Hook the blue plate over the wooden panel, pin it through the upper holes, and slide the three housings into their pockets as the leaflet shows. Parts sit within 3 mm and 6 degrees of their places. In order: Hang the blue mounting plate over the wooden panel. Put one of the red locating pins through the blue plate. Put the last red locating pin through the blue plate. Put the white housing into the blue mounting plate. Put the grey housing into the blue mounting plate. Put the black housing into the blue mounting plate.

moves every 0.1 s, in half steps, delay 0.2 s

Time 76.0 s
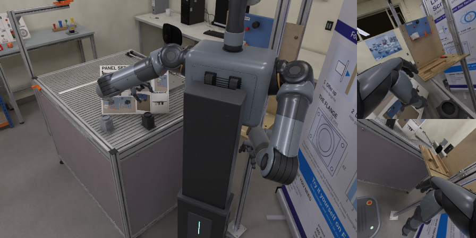C535 R586727493500600500474500597096t517487622i529606623m506607625r482607621e576643393 L451696584553585501429545446070t516497624i528410625m506410625r487460566e432631499

L403516465488490524500
L402514463485488523500e492480495
L404514462485488523500
L404514462486486525500
L405514464488486524500
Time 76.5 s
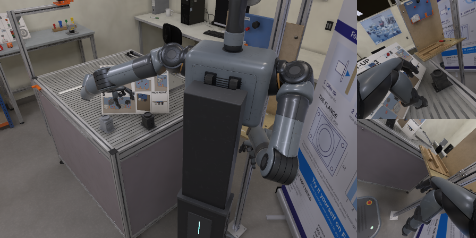C535 R586727493500600500474500597096t517487622i529606623m506607625r482607621e576644392 L424701574534594495428522434070t516497624i528410625m506410625r487460566e429625498

L414516465487486522500
L426518470488488518500
L449522479491490514500
L472524489494494511500
L487516494496496506500
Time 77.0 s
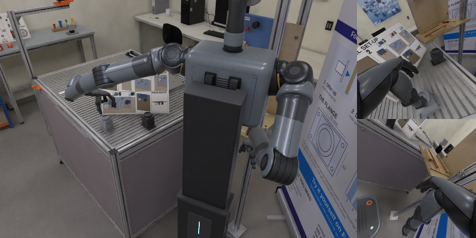C535 R586727493500600500474500597096t517487622i529606623m506607625r482607621e576644392 L403706565518597487434502425070t516497624i528410625m506410625r487460566e429623500

hold
L500500500
hold
hold
L500514500
L500530500t501493500i500503500m500504499r500500499
